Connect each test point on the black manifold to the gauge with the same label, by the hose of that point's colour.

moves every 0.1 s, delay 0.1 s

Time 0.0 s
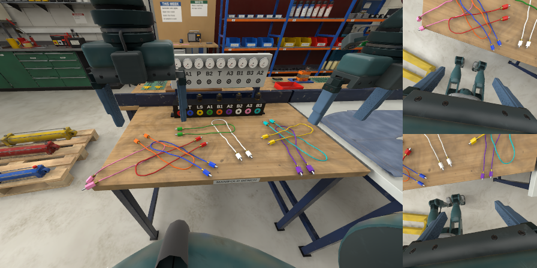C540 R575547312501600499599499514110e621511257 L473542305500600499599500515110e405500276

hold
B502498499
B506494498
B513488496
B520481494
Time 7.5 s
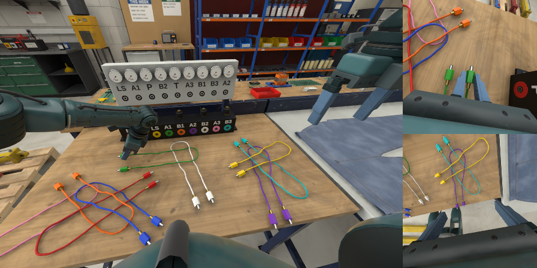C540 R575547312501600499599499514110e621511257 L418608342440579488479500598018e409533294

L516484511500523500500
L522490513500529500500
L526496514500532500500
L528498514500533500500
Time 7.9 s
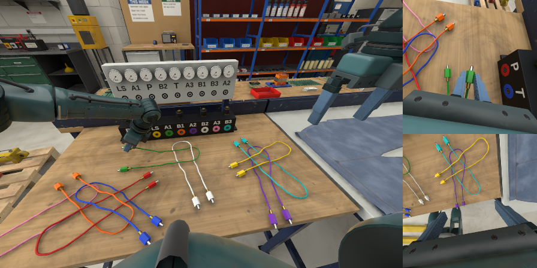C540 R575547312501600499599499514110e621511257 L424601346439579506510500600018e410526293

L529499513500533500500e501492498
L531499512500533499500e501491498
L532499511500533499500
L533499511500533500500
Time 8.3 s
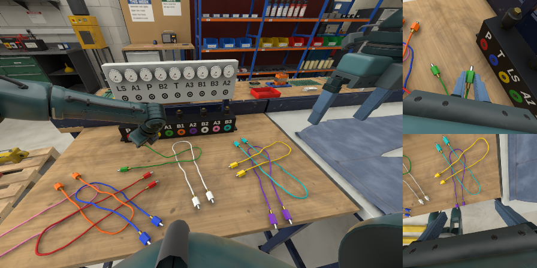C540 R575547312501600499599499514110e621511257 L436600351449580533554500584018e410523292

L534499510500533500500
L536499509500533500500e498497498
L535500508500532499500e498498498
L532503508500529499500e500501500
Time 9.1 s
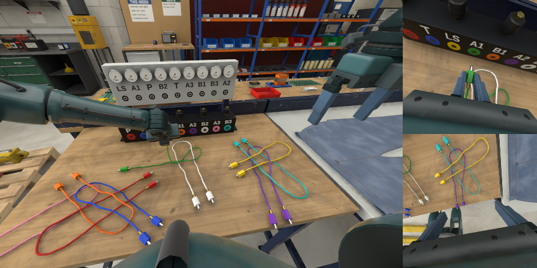C540 R575547312501600499599499514110e621511257 L461603361490580559599500517018e410524292

L498515518
L498508510
L499503504
L500501501
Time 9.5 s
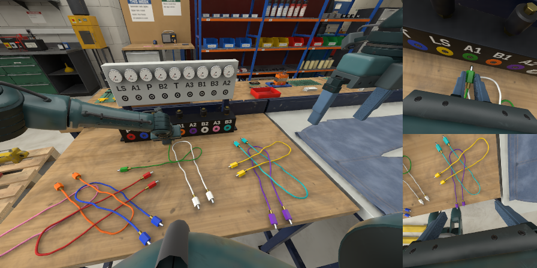C540 R575547312501600499599499514110e621511257 L460609368491580559599500515018e412530295

hold
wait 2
L499500501
L497500503
L496500505
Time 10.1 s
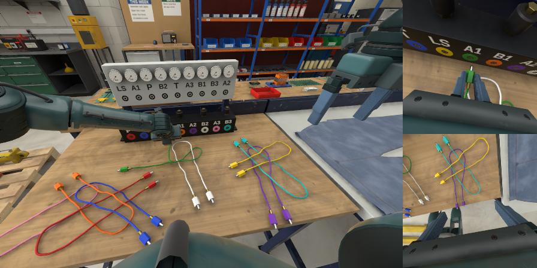C540 R575547312501600499599499514110e621511257 L460610369491580559599500515018e413531295

L495500506501500500500
L495500508
L496500509e503499501
L498500509
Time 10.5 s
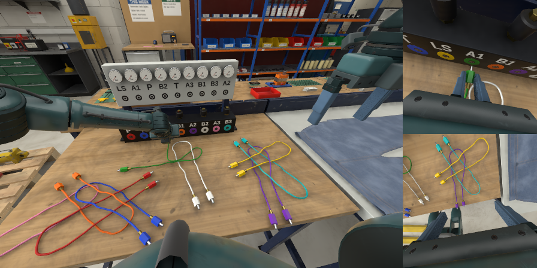C540 R575547312501600499599499514110e621511257 L458610372491580560599500515018e413531295

L499499509
L498501509
L499501511501500500500
L498501513502500500500
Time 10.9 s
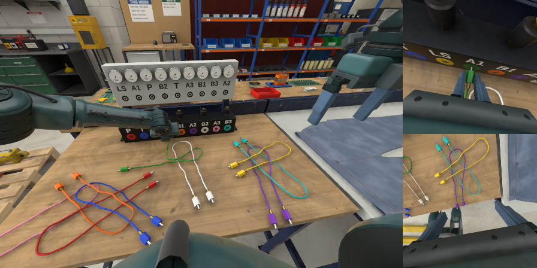C540 R575547312501600499599499514110e621511257 L458610375491580560599500515018e414532296

L498502514503501500500
L498502516
L498502513
L498502514
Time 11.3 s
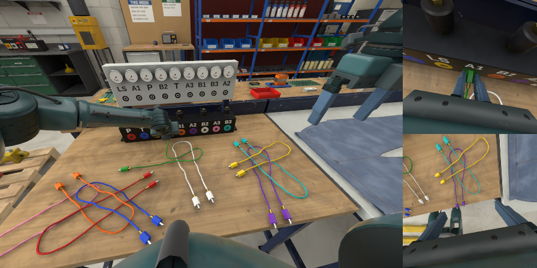C539 R575547312501600500599499514110e621511257 L457610377491579560599500515018e414533297

hold
hold
L499502509
L500501505502501500500
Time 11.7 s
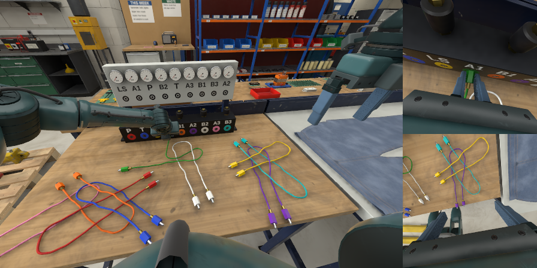C539 R575547312501600500599499514110e621511258 L457610377491580560599500515018e415533297

L500500501501501500500
L501500497500501500500
L501500496
hold
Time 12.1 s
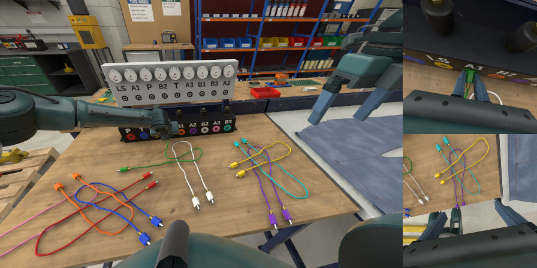C540 R575547312501600499599499514110e621511256 L457610376491579560599500515018e414533296

hold
L501500497499500500514
hold
hold
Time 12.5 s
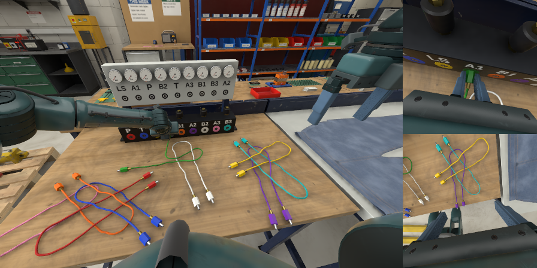C540 R575547312501600499599499514110e621511257 L457610376491579560599500515024e413533296

L500499499
hold
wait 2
L500496496
L500490491e496488496
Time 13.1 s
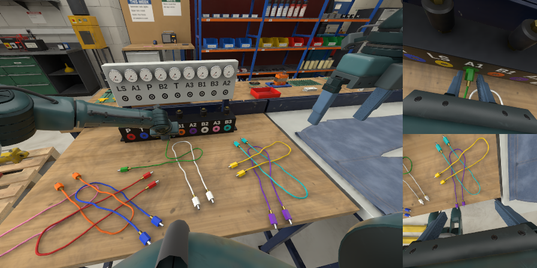C540 R575547312501600499599499514110e621511257 L457610375491580560599500514032e413533296

L498480485e489481491
L493473479500501500500e482479487
L482468474499502499500e470475478
L470465472499503500500e462474470
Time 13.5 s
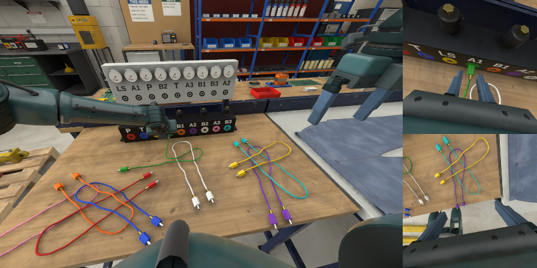C540 R575547312501600499599499514110e621511257 L456603369491579560599500514032e409526293

L462464470499504500500e457476462
L458464469498505500500e455481456
L456464469498505500500e456486451
L455464470498505500500e459492449
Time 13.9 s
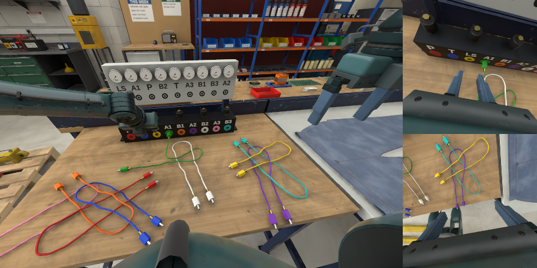C540 R575547312501600499599499514110e621511257 L440586356496581559600500507032e387515273

L456464470498505500500
L456463470499505501500e463511447
L455464469499505501500e468518448
L454464469498505501500
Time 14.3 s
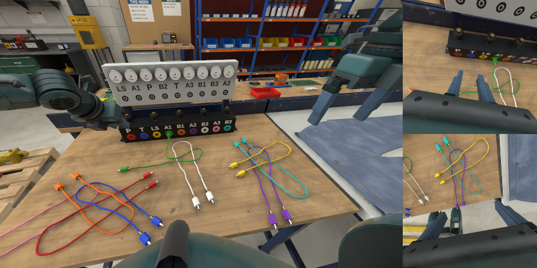C540 R575547312501600499599499514110e621511257 L424572345500582558600500501032e375516256

L454463470498505500500
L455463470498505500500
L456465471498505501500
L460468473499504501500
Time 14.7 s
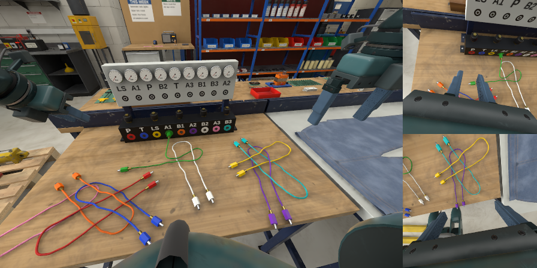C540 R575547312501600499599499514110e621511257 L405557331504583556600499494032e366524236

L469475479499503501500
L478483486
L489491494499501500500
L496497498
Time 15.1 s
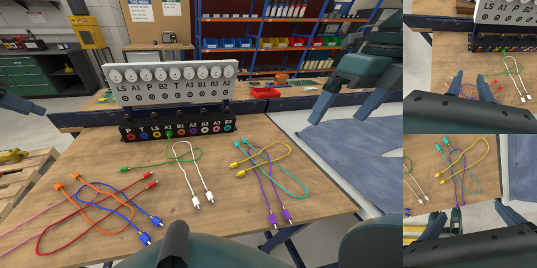C540 R575547312501600499599499514110e621511257 L392547322506583555599500489032e364530228

L499500500
hold
hold
R499500500500501501500
R497501500500503503500
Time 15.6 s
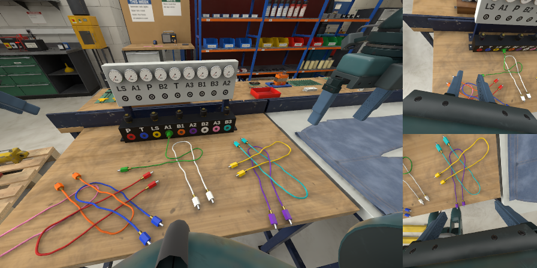C540 R575547312500600499599500514110e621511257 L391546322507584554599499489032e364530227

R493503500500506506500e502503497
R489504500500509510500e503504495
R485504501499512514500e504506494
R481503501498516517500e505508493
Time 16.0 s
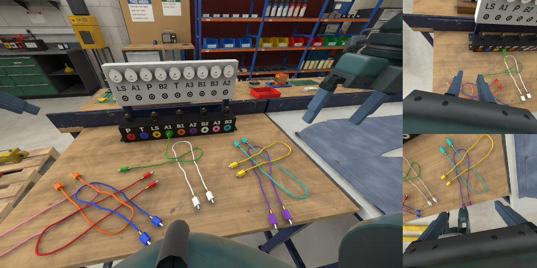C540 R571548312490599500599510504110e622512256 L391546322507584554599499489032e364530227

R477501502497519521500e506510492
R473498503495522524500e507511491
R470494505493525528500e508515491
R468490507489528531500e508517492
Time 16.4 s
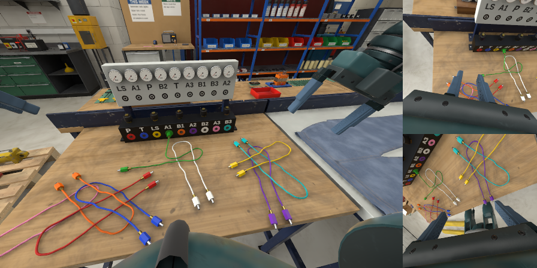C540 R561548313460592501589539475110e624515253 L391546322507584554599499489032e364530227

R468483509485530534500e508519492
R469477513481532537500e507520493
R472471517476532540500e507522495
R476466521471531542500
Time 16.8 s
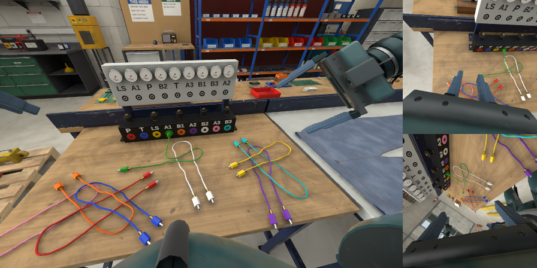C540 R546539318419557511532561427110e628525249 L391546322507584554599499489032e364530227

R483464526466530544500
R490464531460528546500e504525504
R498466536456525548500e504526505
R504472540452522549500e502524509
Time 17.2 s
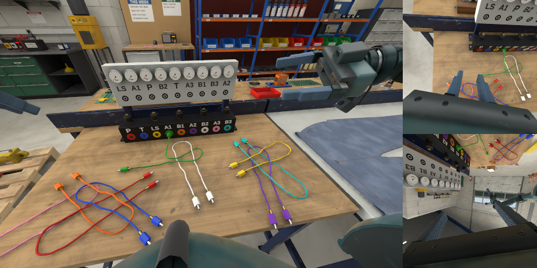C540 R541526328405515527476520405110e630532249 L391546322507584554599499489032e364530227

R509482544449519549500e501521511
R512493545447516548500e500519513
R513506546446514547500
R510519544445512546500
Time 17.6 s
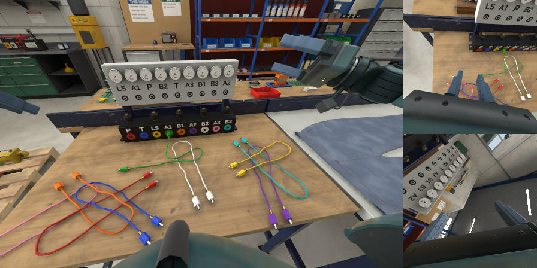C540 R545519348421481558475423440110e630543255 L391545322507584554599499489032e364530227

R506533541444511544500e496512519 Le501500500
R501542535445510541500e496508519
R497552529444511539500e494505521 Le501499500
R493563520445512534500e495504520
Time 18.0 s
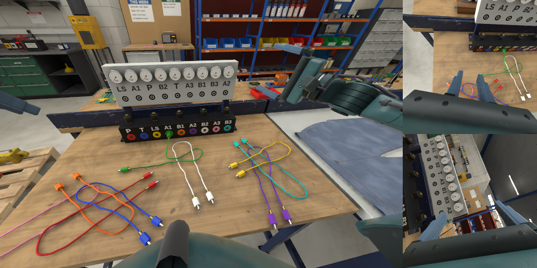C540 R545536363439495579527405515110e628548263 L391546322507584554599499489032e364530227

R492561510450514529500e495502518
R490562500452514524500e494498518
R491560493456515520500e494496517
R493557488459515515500e494495516
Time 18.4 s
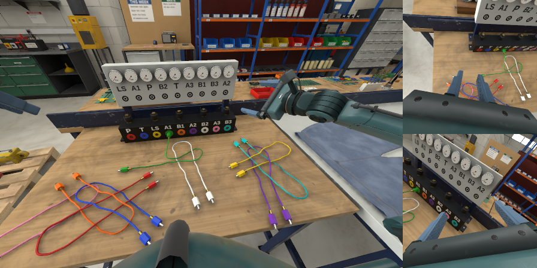C540 R542561365450532580563450559110e625548270 L391546322507584554599499489032e364530227

R497552484464515510500e494495515
R500545482468514506500e495494513
R502538481473514504500e495493510 Le500501500
R504532482477512502500e495494508
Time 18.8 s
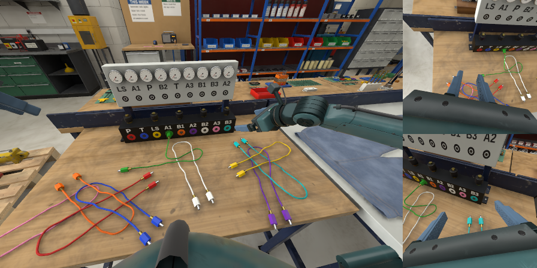C540 R541579359459560568578484561110e623546274 L391546322507584554599499489032e364530227

R505526484481510500500e496494507 Le500501500
R506520487485508499500e496495506
R505514490490507499500e497496504
R503508493493504499500
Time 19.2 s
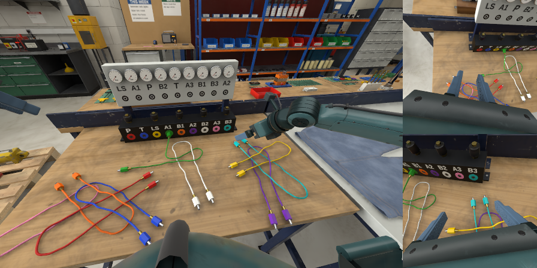C540 R543589353468576556586498552110e622543277 L391546322507584554599499489032e364530227

R501504497496502499500
hold
R500500500
hold
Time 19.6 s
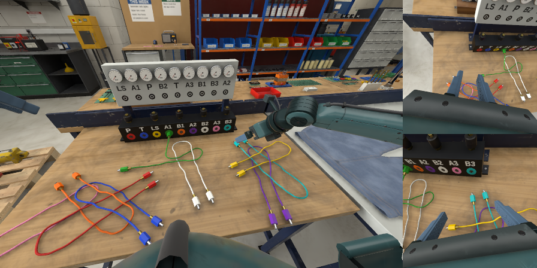C540 R544590352470579553587500549110e621542278 L391546322507584554599499489032e364530227

hold
R499504507501500500460
R498510515501501500460
R497520523500502500460
R496527527500503500460
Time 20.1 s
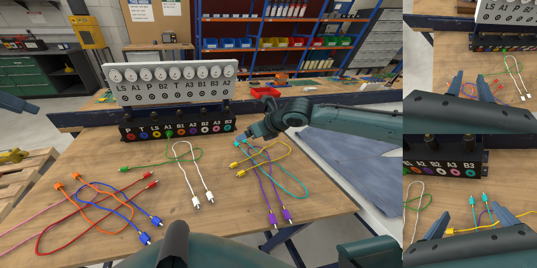C540 R543593356470579554588500548091e620542280 L391546322507584554599499489032e364530227

R497529524500503500460
R498526516501502500460
R499519507501501500463
R500512502
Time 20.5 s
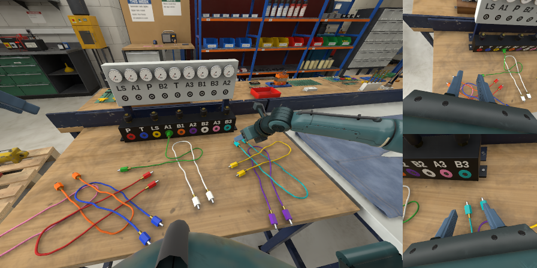C540 R542604364472579555589500545055e615545287 L391546322507584554599499489032e364530227

R500505500
hold
hold
hold
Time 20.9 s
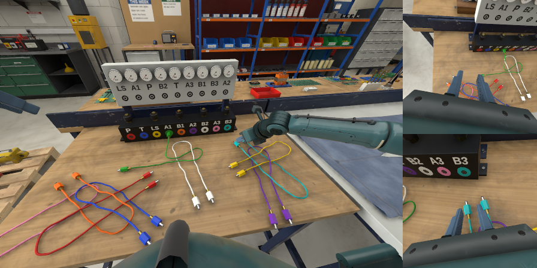C540 R542606364472578555589500545032e615547288 L391546322507584554599499489032e364530227

hold
R496504500
R492509500
R492516500499500500500
R495520500e495504506
R498517500
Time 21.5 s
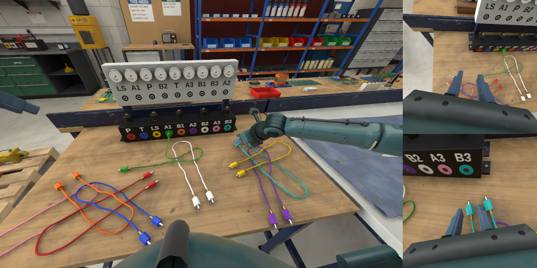C540 R539609364472579555589500545032e613548290 L391546322507584554599499489032e364530227

R499511499
R500506499
hold
hold
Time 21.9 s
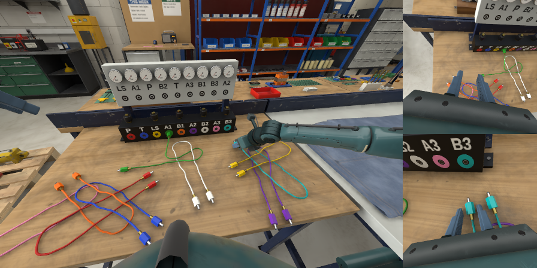C540 R539615364472579555589500545032e612550291 L391546322507584554599499489032e364530227

R500500500500499500468
hold
hold
hold
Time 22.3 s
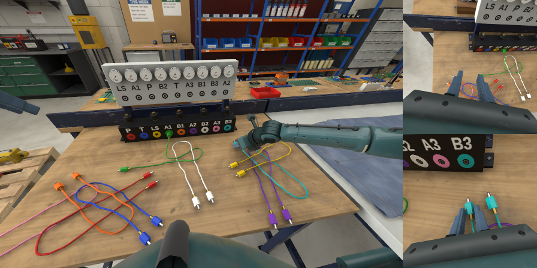C540 R539615364472579555589500546020e612550291 L391546322507584554599499489032e364530227

hold
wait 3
R500495500
R500489500
R500480500
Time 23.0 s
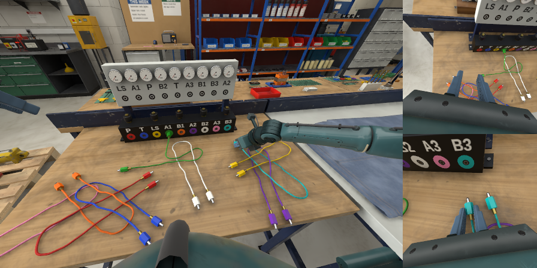C540 R539613364472579555589500546018e612549291 L391546322507584554599499489032e364530227

R499474501500501500500
R498471503500506500500
R497474505500511500500
R495482509500516500500
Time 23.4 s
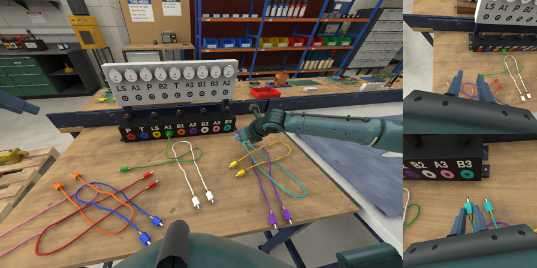C540 R538602365476579557592500539018e612546291 L391546322507584554599499489032e364530227

R494492514500520500500e480495520
R494503519500517500500
R495511522501512500500
R497518522
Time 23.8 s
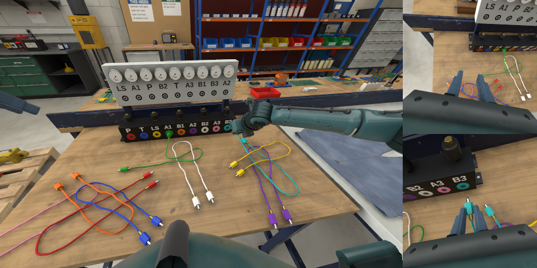C540 R536601371489579560598500518018e606545297 L391546322507584554599499489032e364530227

R497518521500502500500
R498514515
R498507508
R500503503
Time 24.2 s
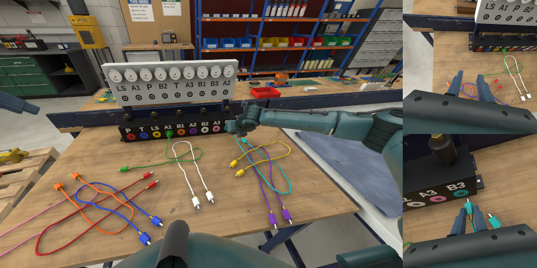C540 R535608379491579560599501514018e600548302 L391546322507584554599499489032e364530227

hold
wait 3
R498499500
R496499501
R493499502
